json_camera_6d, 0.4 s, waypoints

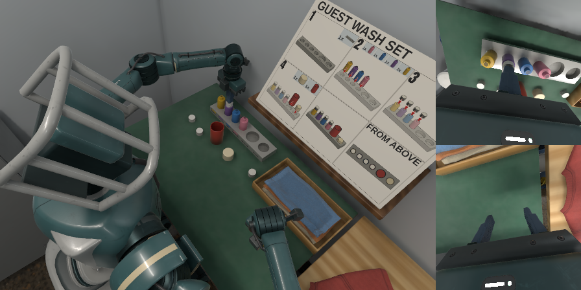R 131 270 820, 9 49 86, 61 66 -44, 64. L 47 -181 1158, -3 59 81, 61 65 -45, 0. Base. Camera 939, 4 -59 -81
{"right": {"position": [0.131, 0.270, 0.820], "rotation": [0.785, -0.571, 0.240, 0.612, 0.656, -0.442], "gripper": 0.064}, "left": {"position": [0.047, -0.181, 1.158], "rotation": [0.791, -0.481, 0.378, 0.611, 0.652, -0.449], "gripper": 0.000}, "base": [0.000, 0.000, 0.000]}

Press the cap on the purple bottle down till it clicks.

{"right": {"position": [0.131, 0.270, 0.820], "rotation": [0.785, -0.571, 0.240, 0.612, 0.656, -0.442], "gripper": 0.064}, "left": {"position": [0.047, -0.177, 1.165], "rotation": [0.792, -0.481, 0.377, 0.610, 0.652, -0.449], "gripper": 0.000}, "base": [0.000, 0.000, 0.000]}
